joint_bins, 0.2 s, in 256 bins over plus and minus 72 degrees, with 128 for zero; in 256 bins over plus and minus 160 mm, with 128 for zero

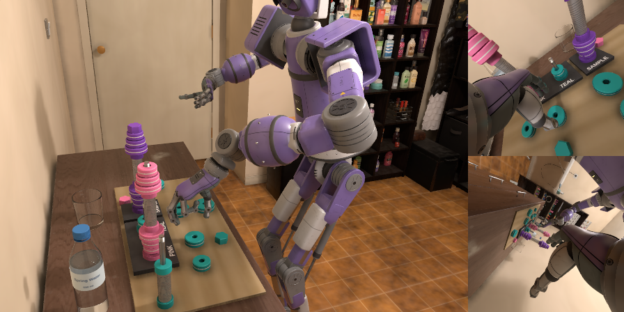R joints -42 56 37 107 -21 59 -14, 328 -352 204, 94 30 -15, -30 95 0, 96, tips 15 -12 123, 21 106 124, 4 106 125, -13 107 122. L joints 83 67 -94 115 31 -52 72, 468 258 87, 0 0 -100, -100 -1 0, 64, tips 15 -7 124, 24 -86 126, 6 -87 126, -10 -40 66. Torso joints 486. Base. Camera 666 1133 677, -30 -85 -42, -95 32 3

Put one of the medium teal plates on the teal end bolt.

128 128 129 128 128 128 128 255 128 128 128 128 128 128 128 128 128 128 128 128 128 127 121 125 121 134 134 170 128 128 128 128 128 128 128 128 128 128 128 128 127 128 128 128
